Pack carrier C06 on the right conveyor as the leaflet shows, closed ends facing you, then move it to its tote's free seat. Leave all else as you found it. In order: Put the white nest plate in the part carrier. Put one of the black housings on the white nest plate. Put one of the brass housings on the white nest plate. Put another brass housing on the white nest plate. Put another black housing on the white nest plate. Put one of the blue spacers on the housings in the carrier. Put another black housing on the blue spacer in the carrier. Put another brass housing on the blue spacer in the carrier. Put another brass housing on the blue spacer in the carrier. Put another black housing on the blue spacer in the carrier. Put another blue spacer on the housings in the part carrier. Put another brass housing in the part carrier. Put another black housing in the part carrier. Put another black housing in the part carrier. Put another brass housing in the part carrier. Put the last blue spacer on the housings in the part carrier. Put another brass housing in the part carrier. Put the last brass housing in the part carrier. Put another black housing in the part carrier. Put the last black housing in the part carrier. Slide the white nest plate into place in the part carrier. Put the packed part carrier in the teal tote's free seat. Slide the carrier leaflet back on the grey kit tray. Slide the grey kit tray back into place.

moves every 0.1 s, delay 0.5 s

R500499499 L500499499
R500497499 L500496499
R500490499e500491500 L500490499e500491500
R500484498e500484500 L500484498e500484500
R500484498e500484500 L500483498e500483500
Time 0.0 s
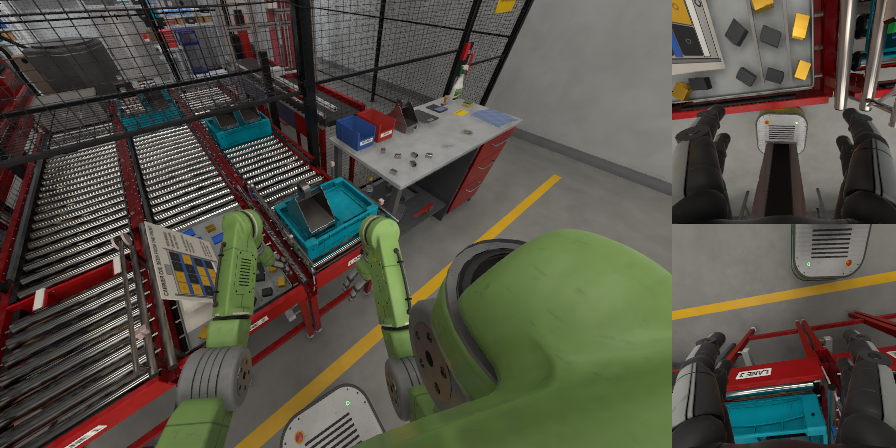C548 R525666341500600500412500452126t518426647i518574647m482574647r482426647e537630270 L442666346500600500588500548126t518574647i518426647m482426647r482574647e447620271 E472548

R500489498e500490501 L500489498e500489500
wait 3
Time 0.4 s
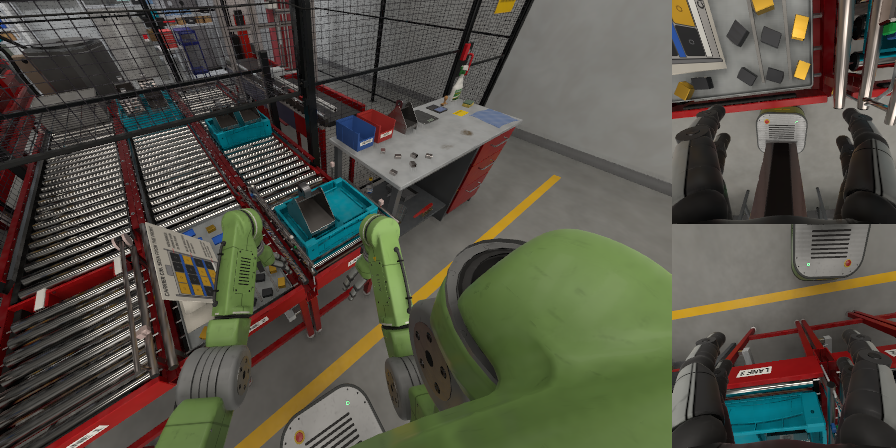C548 R525666341500600500412500452126t518426647i518574647m482574647r482426647e537630269 L442666346500600500588500548126t518574647i518426647m482426647r482574647e447620271 E472548

hold
hold
B500500498
B501501492
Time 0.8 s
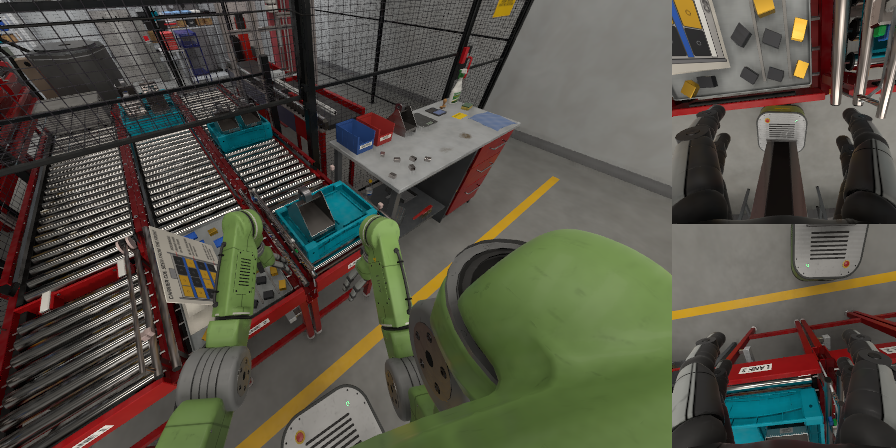C548 R525666341500600500412500452126t518426647i518574647m482574647r482426647e537629270 L442666346500600500588500548126t518574647i518426647m482426647r482574647e447619271 E472548

R500499499 B502502483
B503504473
B504505464
B504506456
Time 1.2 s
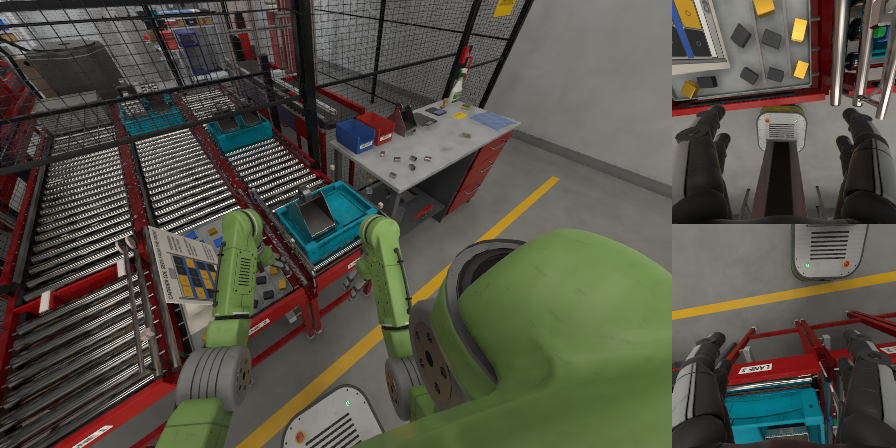C548 R525666341500600500412500452126t518426647i518574647m482574647r482426647e537629269 L442666346500600500588500548126t518574647i518426647m482426647r482574647e447619271 E472548

B505507447
B506507440
B507508434
B508509430
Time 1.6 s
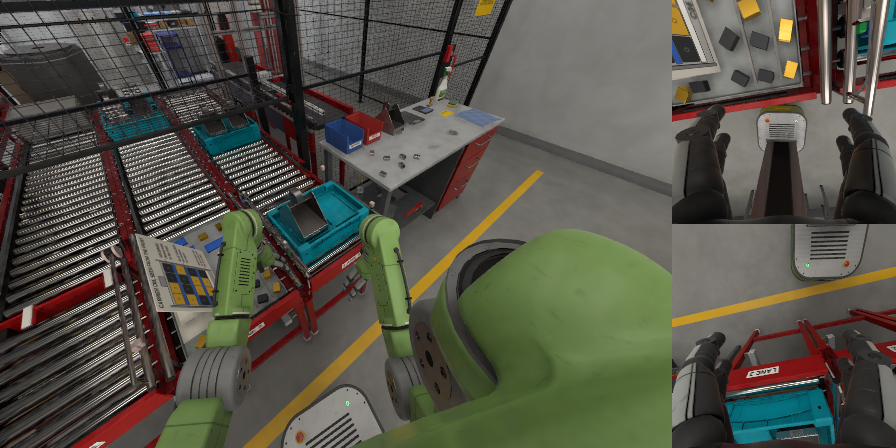C548 R525666341500600500412500452126t518426647i518574647m482574647r482426647e537629270 L442666346500600500588500548126t518574647i518426647m482426647r482574647e447619271 E472548

B508510426
B508510423
B509510421
B509510420
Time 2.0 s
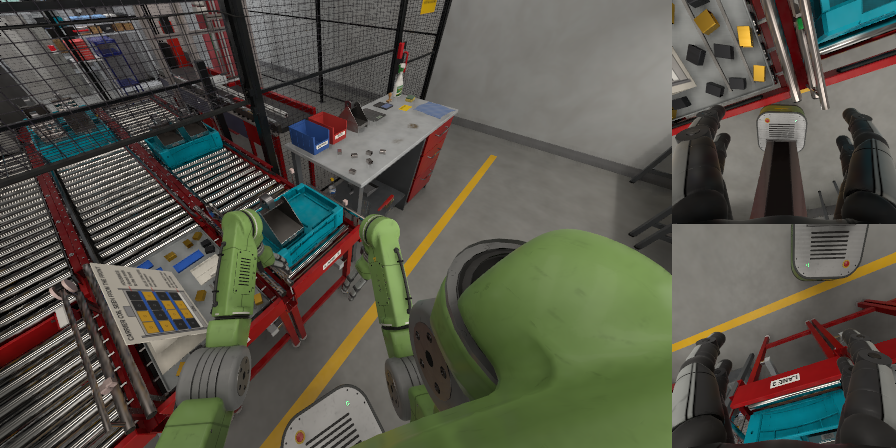C548 R525666341500600500412500452126t518426647i518574647m482574647r482426647e536629271 L442666346500600500588500548126t518574647i518426647m482426647r482574647e447619269 E472548

B509510421
B508509424
B508509427
B507509431
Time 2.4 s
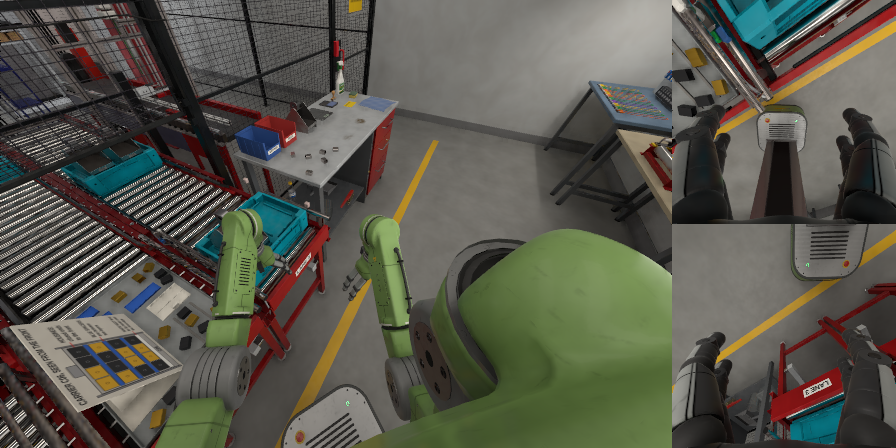C548 R525666341500600500412500452126t518426647i518574647m482574647r482426647e536629271 L442666346500600500588500548126t518574647i518426647m482426647r482574647e447619269 E472548

B507508437
B506507443
B505506450
B504505458
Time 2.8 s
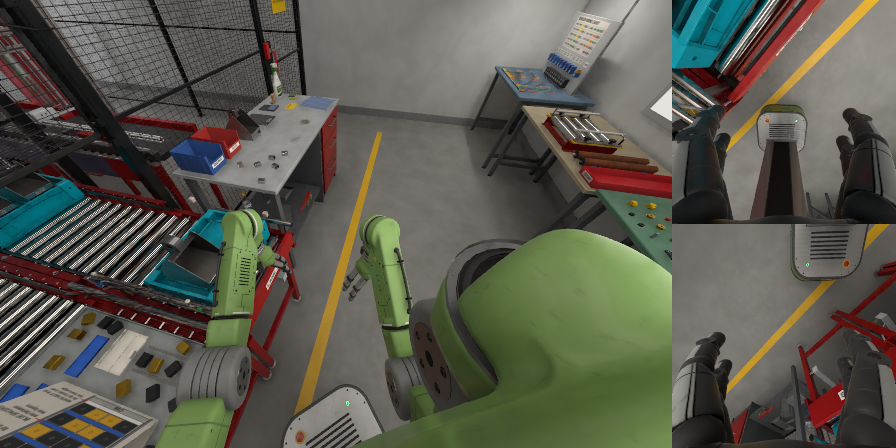C548 R525666341500600500412500452126t518426647i518574647m482574647r482426647e537629270 L442666346500600500588500548126t518574647i518426647m482426647r482574647e447619269 E472548

B504504467
B503503476
B501502485
hold
